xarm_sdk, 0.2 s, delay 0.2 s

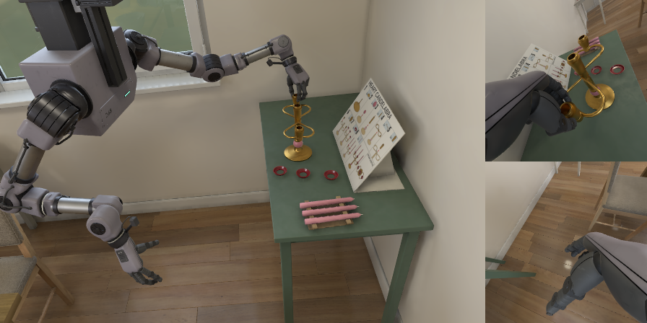R 242 -297 70, 36 55 -75, 26 -84 -48, 96, tips 15 -12 123, 26 105 124, 5 106 125, -16 106 122, -40 102 103. L 582 525 216, 0 0 -100, -71 70 0, 30, tips 15 -24 124, 22 -69 125, 5 -68 125, -12 -43 56, -28 -40 51. Base. Camera 784 -922 1033, -25 74 -62, 97 24 -10
right.set_servo_cartesian([241.7, -297.1, 70.1, -147.3, -26.2, 1.4])
right.set_gripper_position(850)
right.move_thumb(15.0, -12.1, 123.1)
right.move_index(25.9, 105.4, 124.4)
right.move_middle(5.0, 106.4, 125.3)
right.move_ring(-16.1, 106.2, 121.7)
right.move_little(-39.7, 102.0, 103.2)
left.set_servo_cartesian([582.3, 525.5, 216.3, 179.9, 0.1, -134.4])
left.set_gripper_position(263)
left.move_thumb(14.6, -23.8, 124.4)
left.move_index(22.4, -68.9, 125.3)
left.move_middle(5.0, -68.2, 125.0)
left.move_ring(-11.8, -42.9, 55.7)
left.move_little(-27.8, -40.4, 51.2)
base.move(0.0, 0.0, 0.0)

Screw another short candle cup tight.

right.set_servo_cartesian([242.0, -296.8, 70.1, -147.3, -26.3, 1.4])
right.move_thumb(15.0, -12.0, 123.1)
right.move_ring(-16.1, 106.2, 121.8)
left.set_servo_cartesian([583.0, 525.6, 216.3, 179.8, 0.1, -112.7])
left.set_gripper_position(286)
left.move_thumb(14.7, -22.9, 124.3)
left.move_index(22.4, -69.8, 125.3)
left.move_middle(5.0, -69.1, 125.0)
left.move_ring(-11.5, -42.0, 56.3)
left.move_little(-27.6, -40.5, 51.2)
base.move(0.1, 0.1, 0.0)
